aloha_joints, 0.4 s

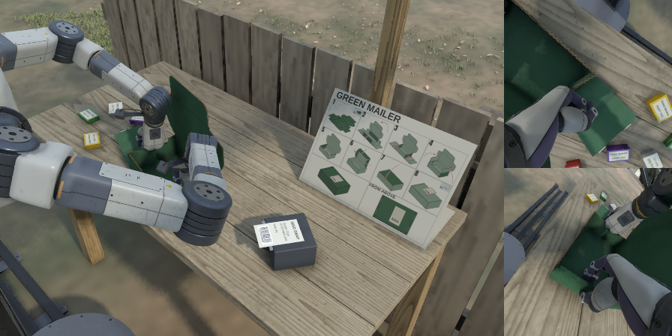R joints 63 37 -90 96 83 -48 -32, 472 -60 54, 0 -8 -100, 7 99 -8, 17, tips 16 32 123, 24 63 125, 6 63 123, -10 43 56, -22 42 51. L joints 74 30 -105 91 -113 88 144, 487 233 65, 13 84 -52, 20 49 85, 0, tips 35 -65 102, 21 -42 64, 6 -40 63, -10 -38 59, -21 -38 54. Torso joints 768. Base. Camera 28 -958 956, 46 61 -64, 80 -61 -1
[1.294, 0.522, -1.840, 1.583, -1.976, 1.537, 2.513, 0.00, 0.035, -0.065, 0.102, 0.021, -0.042, 0.064, 0.006, -0.040, 0.063, -0.010, -0.038, 0.059, -0.021, -0.038, 0.054, 1.102, 0.642, -1.578, 1.676, 1.455, -0.830, -0.561, 0.17, 0.016, 0.032, 0.123, 0.024, 0.063, 0.125, 0.006, 0.063, 0.123, -0.010, 0.043, 0.056, -0.022, 0.042, 0.051, 0.768, 0.000, 0.000, 0.000]

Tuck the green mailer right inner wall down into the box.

[1.279, 0.488, -1.860, 1.521, -1.965, 1.561, 2.496, 0.00, 0.034, -0.065, 0.101, 0.020, -0.042, 0.064, 0.006, -0.040, 0.063, -0.011, -0.038, 0.060, -0.022, -0.039, 0.057, 1.100, 0.635, -1.579, 1.667, 1.457, -0.832, -0.564, 0.01, 0.017, 0.036, 0.122, 0.024, 0.061, 0.124, 0.006, 0.062, 0.122, -0.011, 0.043, 0.056, -0.021, 0.042, 0.050, 0.767, 0.000, 0.000, 0.000]
